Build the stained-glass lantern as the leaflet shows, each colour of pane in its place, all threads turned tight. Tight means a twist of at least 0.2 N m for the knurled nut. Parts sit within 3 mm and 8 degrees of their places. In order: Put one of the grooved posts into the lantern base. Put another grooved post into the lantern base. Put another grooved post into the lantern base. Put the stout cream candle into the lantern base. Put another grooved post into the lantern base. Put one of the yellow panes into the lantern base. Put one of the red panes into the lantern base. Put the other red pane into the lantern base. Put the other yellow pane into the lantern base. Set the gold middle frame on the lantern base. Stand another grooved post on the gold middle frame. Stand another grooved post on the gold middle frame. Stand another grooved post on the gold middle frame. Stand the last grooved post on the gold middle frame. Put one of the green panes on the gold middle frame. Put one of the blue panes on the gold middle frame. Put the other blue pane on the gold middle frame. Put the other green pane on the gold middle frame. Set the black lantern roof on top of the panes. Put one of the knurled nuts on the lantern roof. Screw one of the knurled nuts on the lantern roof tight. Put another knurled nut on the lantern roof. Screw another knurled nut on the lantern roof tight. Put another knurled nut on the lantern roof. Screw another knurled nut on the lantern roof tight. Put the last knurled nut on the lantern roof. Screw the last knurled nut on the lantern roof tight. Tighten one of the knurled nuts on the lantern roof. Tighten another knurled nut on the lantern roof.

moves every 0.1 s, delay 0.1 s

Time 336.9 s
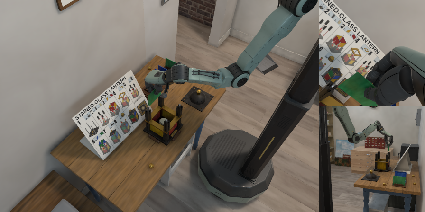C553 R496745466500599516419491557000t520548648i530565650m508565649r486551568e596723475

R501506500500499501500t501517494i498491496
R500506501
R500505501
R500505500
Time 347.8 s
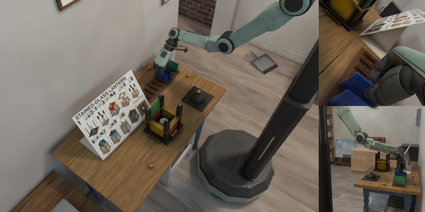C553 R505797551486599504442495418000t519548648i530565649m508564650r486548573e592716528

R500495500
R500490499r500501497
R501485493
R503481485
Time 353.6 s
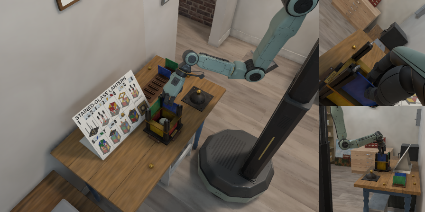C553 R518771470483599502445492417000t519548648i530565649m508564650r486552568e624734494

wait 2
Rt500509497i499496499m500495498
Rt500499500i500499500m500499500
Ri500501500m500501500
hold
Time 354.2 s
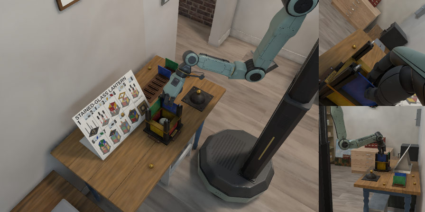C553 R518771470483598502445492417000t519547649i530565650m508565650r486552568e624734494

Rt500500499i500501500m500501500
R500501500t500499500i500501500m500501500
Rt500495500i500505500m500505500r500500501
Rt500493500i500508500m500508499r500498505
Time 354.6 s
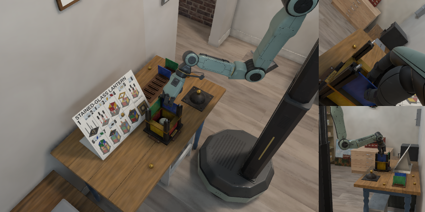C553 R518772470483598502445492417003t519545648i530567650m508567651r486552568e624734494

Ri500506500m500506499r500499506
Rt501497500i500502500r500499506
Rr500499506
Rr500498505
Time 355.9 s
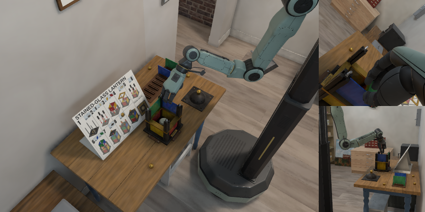C553 R518761470482598502445491417013t520540648i530572650m508573649r486549579e622733494

R486469530t500501500i500499500m500499500r500500501
R481485541500501498500t500505499i500497499m500497499r500500498
R479501545t500498501i500499500m500499500r501500500
R479513546i500501501m500501501r500500501
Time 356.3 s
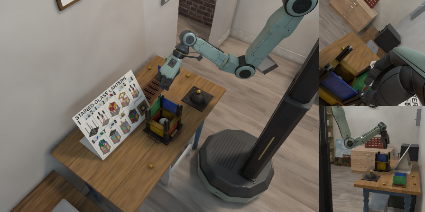C553 R512748482483599502444492417007t520544647i530570649m508570649r486549579e611730498

R482519545i500502501
R484521544501501500500
R487523544
R490524545
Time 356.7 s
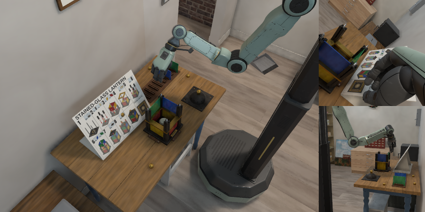C553 R504756502485599501444492418011t520541649i530571650m508571650r486549580e603727505

R493524546
R496524546
R499524546502501500500
R503524545
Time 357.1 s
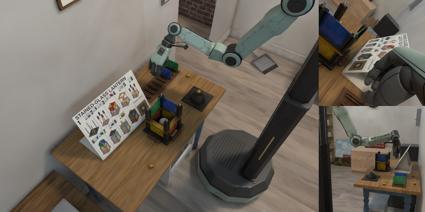C553 R500767523485599501444492418012t520541649i530571650m508571650r486549580e599724513

R506525545
R508525545
R510524543501500499500
R511522540
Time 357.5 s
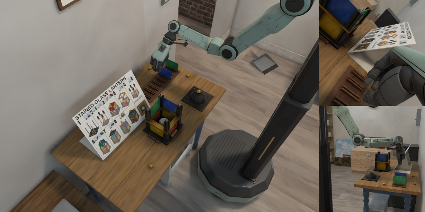C553 R502778543485599502443493418012t520541649i530571650m508571650r486549580e596720522

R510519534501501500500
R508515527
R505509518
R503505510
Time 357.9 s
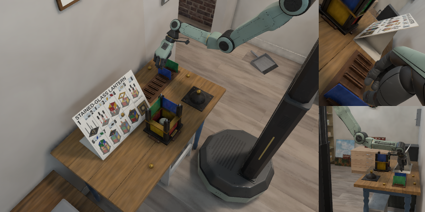C553 R506787558485599503443494418012t520541649i530571650m508571650r486549580e594716531

R502503504
hold
hold
hold
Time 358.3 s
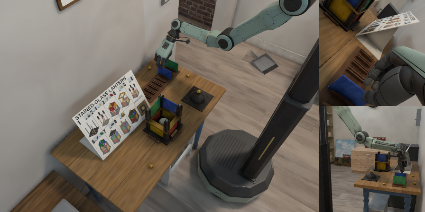C553 R507788561485599503443494418012t520541649i530571650m508571650r486549580e593715533

R502504498
R504509496500500499500
R506514495
R507517495501500500500
R505515497
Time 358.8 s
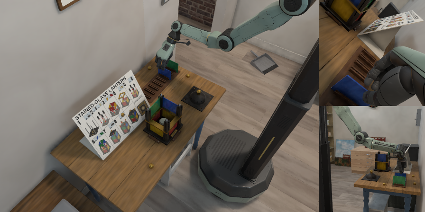C553 R509792560486599503442495418012t520541649i530571650m508571650r486549580e594715532

R502510499
R500505500
hold
hold
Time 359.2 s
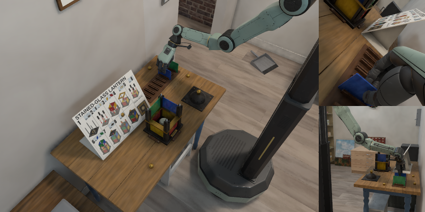C553 R510797559486599504442495418012t520541649i530571650m508571650r486549580e595716532

Rt500502500i500498500m500498500
Rt500505500i500495500m500495500
Ri500495500m500495500
Rt500505500i500494500m500494500
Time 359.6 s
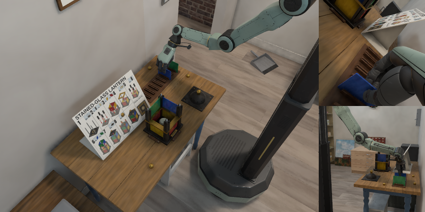C553 R510797559486599504442495418005t520544649i531568650m508568650r486549580e594716532

Rt500504500i500494500m500495500
Rt499500500i500499500m500499500
Rt500508497i499497498m499497498r500500499
Rt501515494i498495497m499494496r500500496
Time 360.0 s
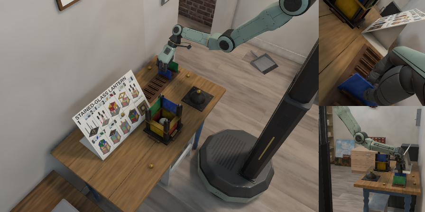C553 R510797559486599504442495418001t520545649i531564651m508565651r486549580e595716532

Rt502519492i498492496m499492495
Rt502518493r500500496
Ri499491497m499491496r500500497
Rt502517494r500500497
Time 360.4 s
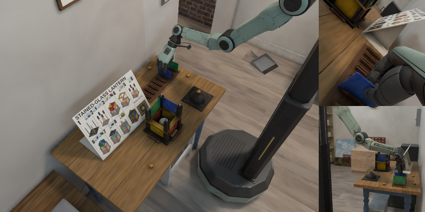C553 R510797559486599504442495418000t520548648i530564649m508564649r486549575e594716532

Rr500501497
R500499500
R500494500m500492496r500501497
R500487499
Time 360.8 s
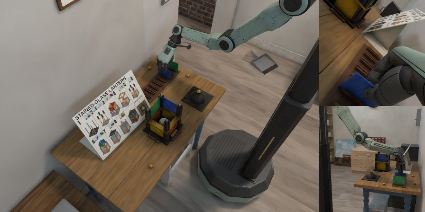C553 R510796559486599504442495418000t520547648i531563650m507564650r486550572e595716532

R499479493r500501497
R499473485
R498468475
R497464468
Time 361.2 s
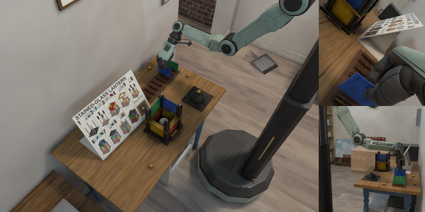C553 R510786555486599505442495418000t520547648i531563650m508564650r486551568e597719528

R497464464
R496465461499500500500
R496467458
R496469456
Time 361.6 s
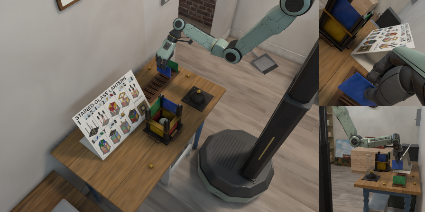C553 R508770538486599505442495419000t520547648i531563650m508564650r486551568e602724519

R495471455
R495473454498500500500
R496475453
R496476452
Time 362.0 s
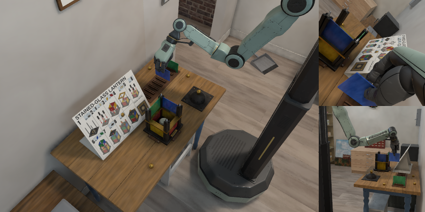C553 R506757518486599504442495419000t520547648i531563650m508564650r486551568e603726511

R495476453
R495476453499501500500
R495477452
R496477452
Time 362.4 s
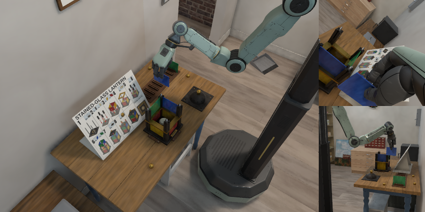C553 R504747497486599504441495419000t520547648i531563650m508564650r486551568e602727504

R496476453
R495478452
R495484450
R495491449
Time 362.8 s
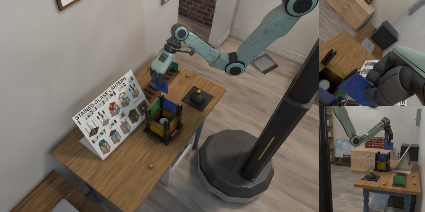C553 R502737475486599504441494419000t520547648i531563650m508564650r486551568e598726497

R496500450
R496509452
R497514460499500501500
R498516470
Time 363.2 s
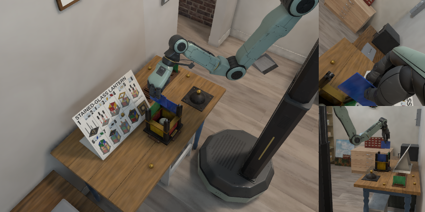C553 R501738453486599504441495419000t520547648i531563650m508564650r486551568e596725489

R499513481
R499509490
R499504496
R500502499499500500500
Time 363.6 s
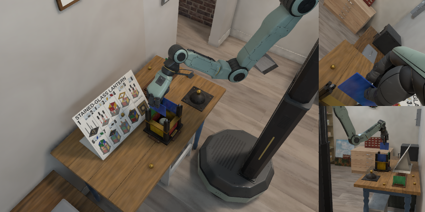C553 R500743445486599503441494419000t520547648i531563650m508564650r486551568e598725486

hold
hold
hold
R502501501498500502500
R503503501497499503500
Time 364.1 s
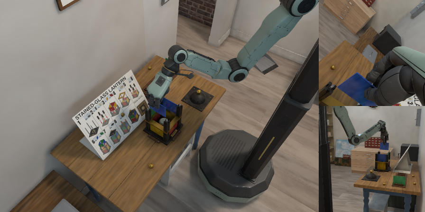C553 R500744445486599502441493419000t520547648i531563650m508564650r486551568e598726486

R502505501498499503500
R501505501
R501506500499500500500
R500506500499500500500
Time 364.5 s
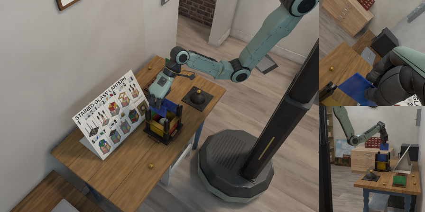C553 R501745445482598499442489419000t520547648i531563650m508564650r486551568e601727487

R500506500
R500505500t503518494i497491496r500501499
R500505500
R500505501
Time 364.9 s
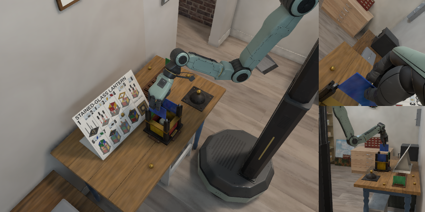C553 R500748445482598498442488419000t520547648i531563650m508564650r486551568e602728487

R501505501
R500505500
R500506500
R500505500
